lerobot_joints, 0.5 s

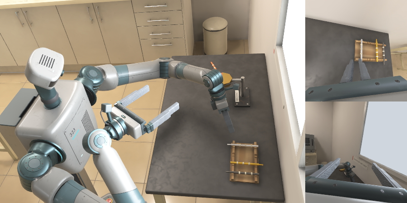R joints 71 18 -20 144 -119 86 41, 475 12 530, 53 85 -7, 85 -53 -1, 128. L joints 54 49 -46 101 69 -83 56, 684 295 86, 33 -28 -90, 21 -91 36, 20. Torso joints 769. Camera 756 -731 1257, -28 68 -68, 96 25 -15
{"right_j1.pos": 71.3, "right_j2.pos": 17.7, "right_j3.pos": -20.4, "right_j4.pos": 143.6, "right_j5.pos": -119.4, "right_j6.pos": 86.3, "right_j7.pos": 40.8, "right_grip.pos": 100, "left_j1.pos": 54.0, "left_j2.pos": 49.0, "left_j3.pos": -45.7, "left_j4.pos": 100.9, "left_j5.pos": 69.5, "left_j6.pos": -82.6, "left_j7.pos": 55.5, "left_grip.pos": 16, "t1.pos": 768.6}

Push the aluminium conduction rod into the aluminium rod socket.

{"right_j1.pos": 71.4, "right_j2.pos": 17.7, "right_j3.pos": -20.4, "right_j4.pos": 143.7, "right_j5.pos": -119.3, "right_j6.pos": 86.4, "right_j7.pos": 40.9, "right_grip.pos": 100, "left_j1.pos": 58.0, "left_j2.pos": 42.1, "left_j3.pos": -46.8, "left_j4.pos": 85.8, "left_j5.pos": 76.4, "left_j6.pos": -83.1, "left_j7.pos": 37.4, "left_grip.pos": 16, "t1.pos": 768.6}
